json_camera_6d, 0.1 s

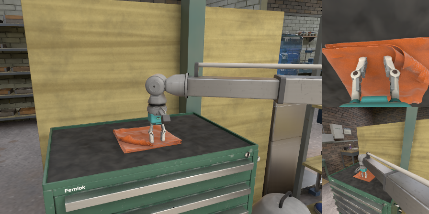R -13 113 861, 0 97 25, -93 9 -35, 29. Camera 1306, 0 -97 -25
{"arm": {"position": [-0.013, 0.113, 0.861], "rotation": [0.365, 0.234, -0.901, -0.931, 0.092, -0.353], "gripper": 0.029}}

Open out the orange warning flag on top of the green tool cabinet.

{"arm": {"position": [-0.013, 0.116, 0.861], "rotation": [0.365, 0.234, -0.901, -0.931, 0.092, -0.353], "gripper": 0.029}}
